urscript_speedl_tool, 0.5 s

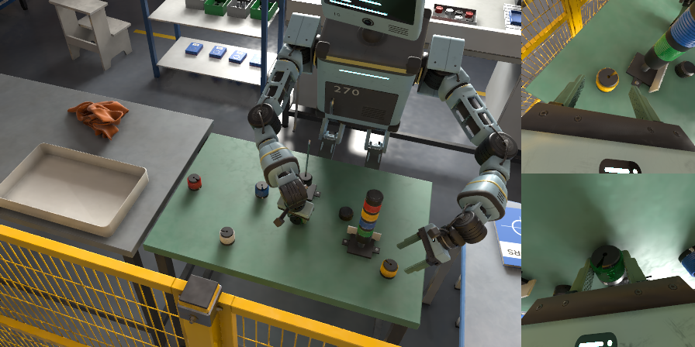R 137 1241 999, 14 94 31, -89 -2 46, 48. L 450 1180 793, -72 69 -3, -4 0 100, 78. Base. Camera 2063, 1 72 70, 100 -1 0

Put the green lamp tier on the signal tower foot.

speedl(in_tool([-0.027, 0.010, -0.084, -0.04, 0.15, -0.17]), a=5) # right
rq_move(173) # right
speedl(in_tool([0.000, 0.000, 0.000, 0.00, 0.00, 0.00]), a=5) # left
rq_move(74) # left
set_base([0.000, 0.000, 0.000])
